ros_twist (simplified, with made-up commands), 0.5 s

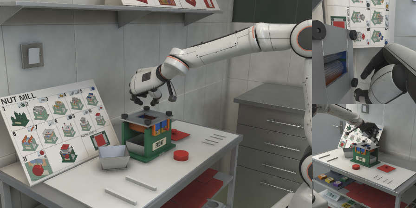R 737 64 186, 46 -55 -70, 77 64 1, 16, tips 22 40 176, 22 91 178, 9 62 105, -14 57 93, -30 56 84. Base. Camera -190 907 530, 69 -67 -27, -69 -72 2

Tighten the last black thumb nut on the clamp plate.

twist: {linear: {x: 0.001, y: 0.000, z: -0.028}, angular: {x: -0.01, y: -0.01, z: 0.03}}
gripper: {position: 0.019}
thumb: {thumb_x: 0.000, thumb_y: 0.000, thumb_z: 0.000}
index: {index_x: -0.001, index_y: 0.001, index_z: -0.002}
middle: {middle_x: 0.000, middle_y: 0.000, middle_z: 0.000}
ring: {ring_x: 0.000, ring_y: 0.000, ring_z: 0.003}
little: {little_x: 0.000, little_y: 0.000, little_z: 0.000}
cmd_vel: {linear: {x: 0.000, y: 0.000}, angular: {z: 0.000}}
